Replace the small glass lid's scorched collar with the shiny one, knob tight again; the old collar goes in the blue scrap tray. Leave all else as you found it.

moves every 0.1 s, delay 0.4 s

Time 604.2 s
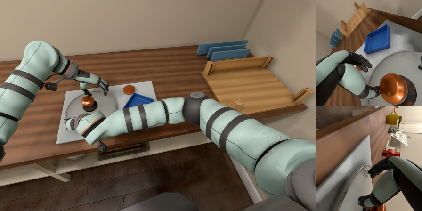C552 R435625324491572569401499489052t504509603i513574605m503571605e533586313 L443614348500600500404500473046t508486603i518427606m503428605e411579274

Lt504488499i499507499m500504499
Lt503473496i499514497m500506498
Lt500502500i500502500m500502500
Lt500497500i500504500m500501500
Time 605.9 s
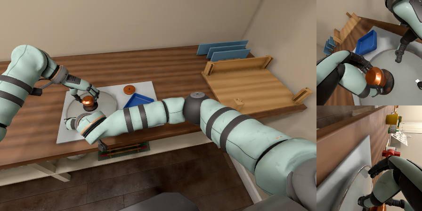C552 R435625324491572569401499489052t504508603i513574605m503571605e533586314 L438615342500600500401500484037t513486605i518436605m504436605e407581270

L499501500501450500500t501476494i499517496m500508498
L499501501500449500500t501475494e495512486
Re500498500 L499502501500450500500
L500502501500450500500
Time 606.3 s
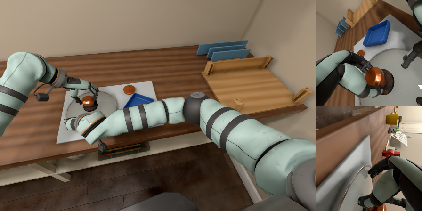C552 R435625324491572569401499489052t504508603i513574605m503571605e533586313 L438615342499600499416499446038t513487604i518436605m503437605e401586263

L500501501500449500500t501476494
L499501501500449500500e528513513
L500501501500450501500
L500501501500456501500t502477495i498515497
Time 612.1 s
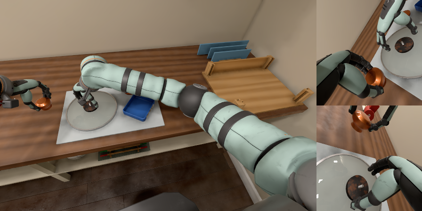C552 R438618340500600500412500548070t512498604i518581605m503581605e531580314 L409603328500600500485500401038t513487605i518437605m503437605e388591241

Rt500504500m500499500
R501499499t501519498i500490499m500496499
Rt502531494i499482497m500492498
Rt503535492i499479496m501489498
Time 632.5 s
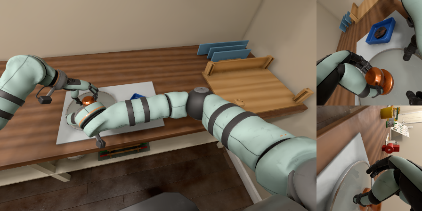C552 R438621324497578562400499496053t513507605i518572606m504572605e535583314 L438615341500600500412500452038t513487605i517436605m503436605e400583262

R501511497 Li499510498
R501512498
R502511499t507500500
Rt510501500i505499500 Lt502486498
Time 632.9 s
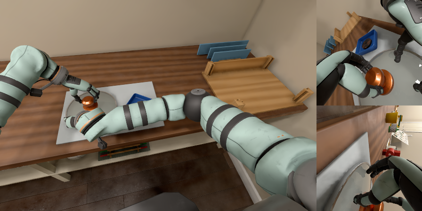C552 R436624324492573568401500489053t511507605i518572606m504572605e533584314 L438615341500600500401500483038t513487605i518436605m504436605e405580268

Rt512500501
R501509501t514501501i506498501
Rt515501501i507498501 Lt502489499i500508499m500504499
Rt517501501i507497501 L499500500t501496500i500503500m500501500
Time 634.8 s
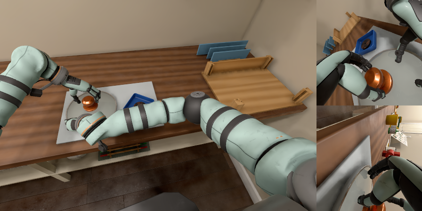C552 R436625324491572569401499489047t505511604i514572605m503568605e533586314 L438615341500600500401500483054t513494605i518428605m503427605e405580270

Rt508499501i504498501 L510498510500496500500
Rm500502500 L509501516500492500500
Rt508498501i504499500 L511501517500490500500t499496500
L514501513500490500500t499492500
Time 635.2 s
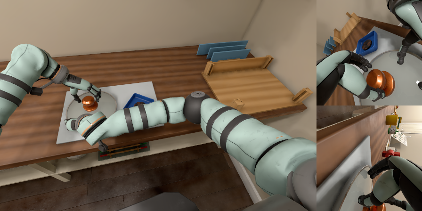C552 R436625324491572569401499488048t505510603i514572605m503569605e533586314 L439614342500600500401500483054t513494605i518428605m503427605e405579270

Ri504500501 L517501507500490500500t502490500
L518500501500490500500t506489501
L514500494500489500500t510490501
Rt508498501 L509500488500489499500t514494501
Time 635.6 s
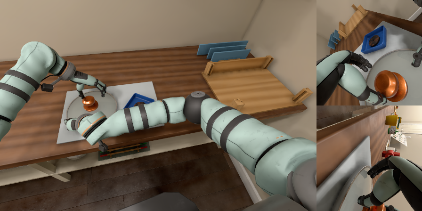C552 R436626324491572569401499488049t505509604i514571605m503571605e534586314 L443614348500600500404500472061t509501604i518428605m503427605e409578273

Ri504500500 L502501485500489499500t514500501
L494502486500489499500t511505501
L488501490500489500500t506507501
L484501494500489500500t503509501
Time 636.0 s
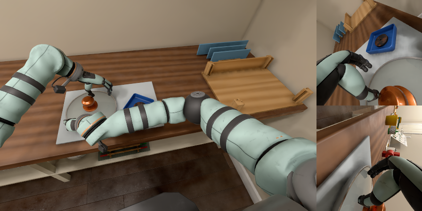C552 R435625323491572569401499488049t505511604i514572605m503572605e533586313 L449614347499600500409499458046t505486603i518428605m503427605e409580272

L482501500500489500500t499509500
L482500505500490500500t496507500
L485500511500490500500t495506500
L488500516500490500500t494503500
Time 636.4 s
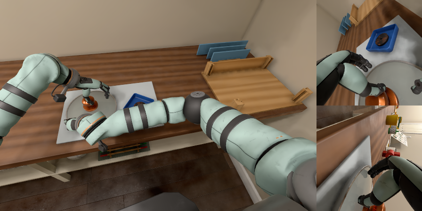C552 R436626324491572569401499488049t505510604i514572604m503572605e533586314 L447614342499600500417500444048t520488604i518428605m503427605e402584266

L495500519500490500500t492499500
L501500519500490500500t491495500
L508500516500490500500t491490500
L514500513500490500500t496489500e512503507
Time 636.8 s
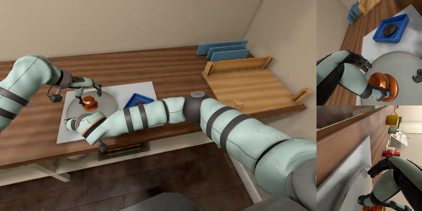C552 R436626324491572569401499488049t505510604i514572604m503572605e533586314 L440614345500600500427500431060t521500604i518428605m503427605e399584263

L516500506500490500500t502489500
L516500499500490500500t507491501
L513500493501489500500t510495501
L509500488501489500500t514501502
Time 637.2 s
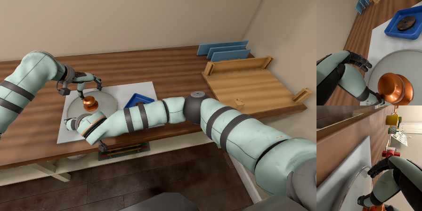C552 R436626324491572569401499488050t505509604i514571604m503572605e534586314 L440615352500600499439499421059t505499603i518428605m503427605e403582267

L501501485500489500500t512508502
L494501484499489500500t510513502
L487502487499489500500t506517502
L482502492500490500500t500517500
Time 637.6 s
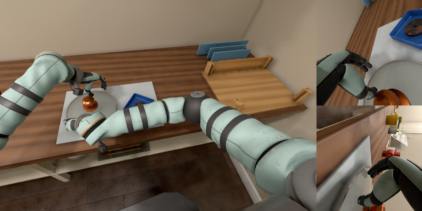C552 R436625323491572569401499488049t505510603i514572604m503572605e533586313 L446614351500600500451500413042t506482603i518428605m503427605e404584267

L480501498500490500500t497513499
L480501504500490500500t496508499
L484500510500490500500t495503500
L488500514500490500500t494499500
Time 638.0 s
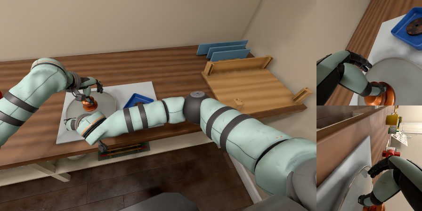C552 R436625324491572569401499488049t505510604i514573604m503572605e533586314 L443614346500600500466500406051t522491605i518428605m503427605e400586262

L495499517500490500500t493495501
L501500518500490500500t494492500
L508500515500490500500t499490501
L513500510500490500500t504490501
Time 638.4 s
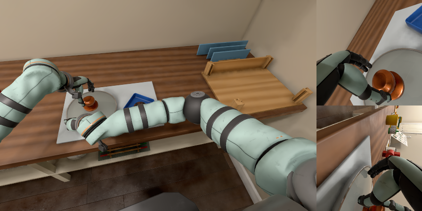C552 R436625324491572569401499488049t505510604i514572604m503572605e533586314 L435615348500600500481500402064t518504604i518428605m503427605e398586261

L516500504500489500500t509492501
L517500497500489500500t512495501
L515500490501489500500
L510501485500489500500t513510502
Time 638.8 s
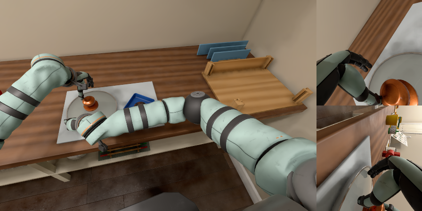C552 R436625324491572569401499488050t505509604i514571604m503572605e534586314 L435615354500600499496499400057t502497603i518428605m503427605e402584265

L501502483500490500500t510516502
L494503482500490500500t505521502
L487503485499490500500t499519500
L482501490499490500500t495514499
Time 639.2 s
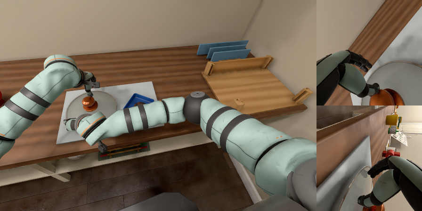C552 R436625323491572569401499488049t505510603i514572604m503572605e533586313 L440614352500600500512500401038t512478602i518428605m503427605e405585266

L480501496500490500500t494508499
L481500502500490501500t494502500
L484500508499490501500t494498500
L488500514500490500500t494494501
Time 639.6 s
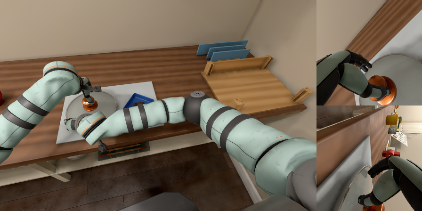C552 R436625324491572569401499488049t505510604i514572604m503572605e533586314 L437615346500600500527500404058t522498604i518428605m503427605e403588264

L495501517500490500500t496492501
L502501517500489500500t501491501
L510500514500489500500t505490501
L516500510501490500500t509492501
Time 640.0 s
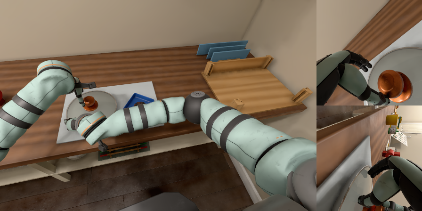C552 R436625324491572569401499489049t505510604i514572604m503572605e533586314 L429615347500600499542500409064t513504603i518428605m503427605e403588263

L519500503501490500500t513497501
L520502495500489500500t513504501
L516502487500489501500t509510501
L510501481500490501500t505515501
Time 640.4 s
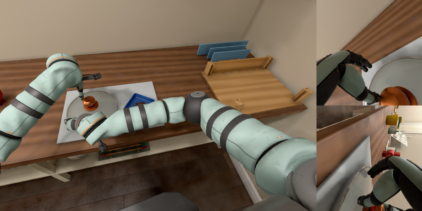C552 R436625324491572569401499488050t505509604i514571604m503572605e534586314 L430615353500600499556499417050t502490603i518428605m503427605e409586268

L501500479500490500500t499515500
L496501480500491500500t493500500i500503500m500503500e500511491
L499502485500494500500t491500500i500508500m500508500
L505503491499498500500i500502500m500503500
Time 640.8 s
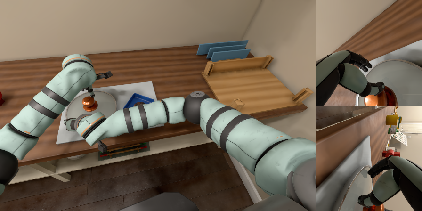C552 R435625323491572569401499488049t505510603i514572604m503572605e533586313 L436615350500600500568500427046t521486604i518428605m503427605e415589270

L505503496t496491500i500503500
Lt500476497i500512498m500506499
Lt502466492i499521496m500511498
Lt502469491i499521495m500511497
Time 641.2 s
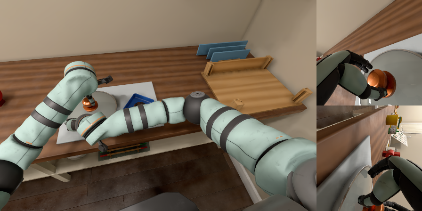C552 R436626324491572569401499488049t505510604i514572604m503572605e533586314 L436616342500600501576500435049t516493604i518432605m503432605e416594267

L500500501500501500500t502468489i499524493m500511497
L500500501500505500500t503467489i500525494
L500500501500510500500t503468490i500524494
L500500501500516500500t503471491i500522495m501509498
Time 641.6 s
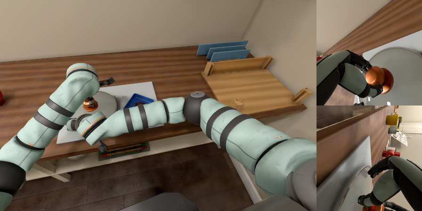C552 R436626324491572569401499488049t505510604i514572604m503572605e533586314 L437616342500600500576500435037t513485604i517434605m503436605e417596266

L501500501500522500500t503474493i499519496m501507499
L501500501500527500500t503477494i499516497m501506499
L500501501500531500500t503480495i499515497m501506499
L500501501499532499500t503482496i500514498m500505499
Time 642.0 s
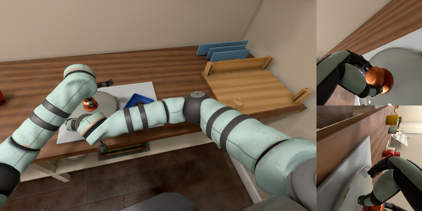C552 R436626324491572569401499488049t505510604i514572604m503572605e533586314 L437616342500600500568500427037t512485604i518435605m503436605e415595266

L501500501499532499500t502483497
L501500500500533499500
L501501500500533500500t502482496i499515497
L501501500500533500500
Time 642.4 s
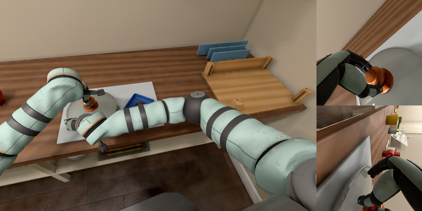C552 R436626324491572569401499488050t505510604i514572604m503572605e533586314 L438616342499600500532500405037t513485604i517434605m503436605e405592262

L501500500499533499500t502480495i500516496m501506498
L501500500499533499500t502477494i500518496m501507498
L501500500500532500500t502475493i500520496m501508498
L502500500500524500500t502474492i500521495
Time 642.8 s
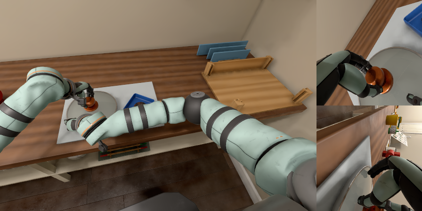C552 R436626324491572569401499488050t505509604i514571604m503572605e534586314 L438616342499600500483500401038t513485605i517434606m503436605e397589258

L502500500499516500500t500474492
L502500499499512500500
L502500499499511500500t498475493i500520495
L502500499499512500500t497477494i501519496
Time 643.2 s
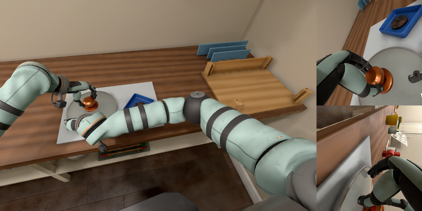C552 R436626324491572569401499488050t505509604i514571604m503572605e534586314 L437616342500600501440500420037t516485604i517434605m503436605e396586258

L502500499499512500500t497478494i501518496m502506498
L502501499499512500500t496479495i501517497m502506499
L502501499500512500500t495480495m502505499
L502500499500512500500t495481495i501516497
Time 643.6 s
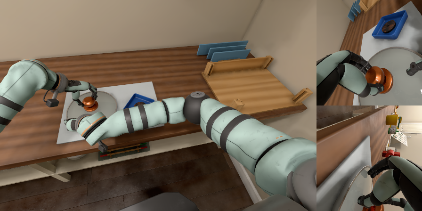C552 R436626324491572569401499488050t505509604i514571604m503572605e534586313 L437616342500600500427500432037t516484604i516434605m502437605e397584260

L501501499499512500500t494481495i501515497m501505499
R500499501500500500500 L500500501500498500500
hold
hold
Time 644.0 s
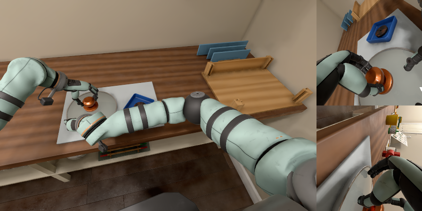C552 R436626324491572569401499488050t505509604i514571604m503572605e533586314 L438616342500600501417501445037t516485605i517435605m503436605e398584262

Li499513498
hold
L501499500500500500500t494478494i499514497m501507498
hold
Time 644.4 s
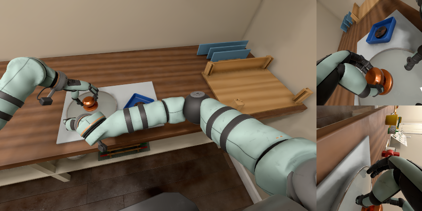C552 R436625323491572569401499488052t508508604i517572605m503572605e533586313 L438616342501600501417501445037t516486604i519436605m503436605e398584261

hold
R502502500
Lt497480496i499512498m500506499
Lt498491499i499506500m500502500
Lt500501500i500499500m500499500
hold
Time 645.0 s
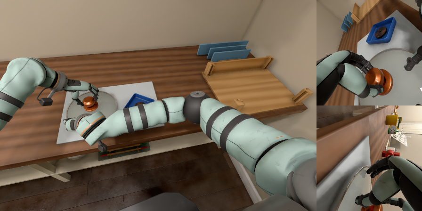C552 R436625323491572569401499488052t508507604i517572605m503572605e534585313 L438616341501600501417502445037t515486604i519436605m504436605e398584261

Lt499501500i500499500m500498500
Lt499501500i500498500m500498500
Lt499503500i500496500m500496500
Lt498507500i500493500m500494500
Lt498506500i499495500
Lt498503500
Lm500498500
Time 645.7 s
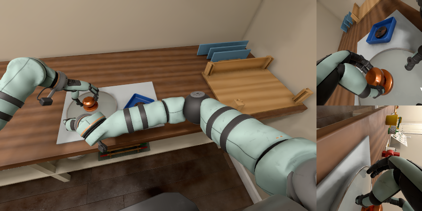C552 R436625323491572569401499488052t508508604i517572605m503572605e534585313 L438616341501600501417502445042t515489605i519434605m504434605e398584261

R502497499t504498501i500502501m500502501 L500495500t499505500i500494500m500493500
R502490498t504493501i501506501m500506501 L499489500t500510500i500489500m500489500
R511482496498502501500t503490500i500510500m500510500 L499477497t500509500
R525477491495505502500t501491500m500509500 L498465494500501501500
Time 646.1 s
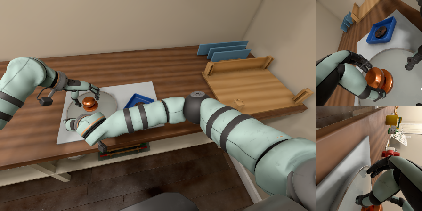C552 R436625323491572569401499488052t508508604i517572605m503572605e534585313 L438616341501600501416501445054t514494605i518428605m504428605e398584261

R538478489492508502500 L494461485
R548484489490510502500i500502500 L487463474499500500500
R552488488490511503500e539507502 L483466469
R552489488490512503500 L483470471
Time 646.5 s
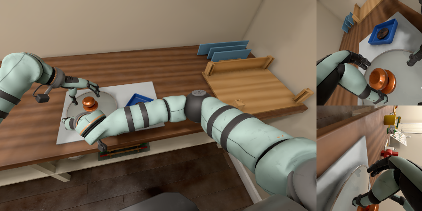C552 R438621322492573568401499489064t512501605i518578606m503577606e536585313 L438611341501600501417501445072t513503605i518418606m504419605e397581261

R550490489490511502500 L487478477
R547491490490510502500 L492486485
R537493492492508502500 L497492492
R525495495495506501500
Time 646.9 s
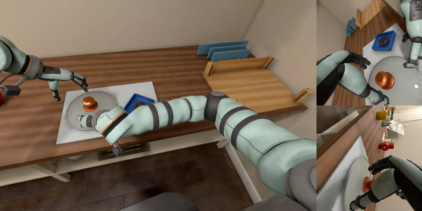C552 R457614317497581559400494503075t513496605i518583605m503583606e550587315 L432595332500600501416501445075t513505605i518417605m504417605e388573255

R513497497
hold
R501499499
L500499499
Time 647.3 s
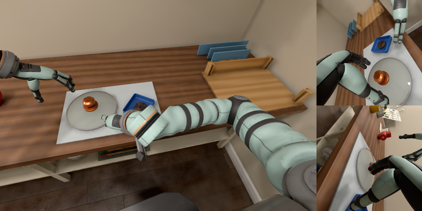C552 R476611313501588547402491518075t513496605i518583605m503583606e566589314 L428589325500600501416501445075t513505605i518417605m504417605e383569250

hold
hold
hold
L501499500
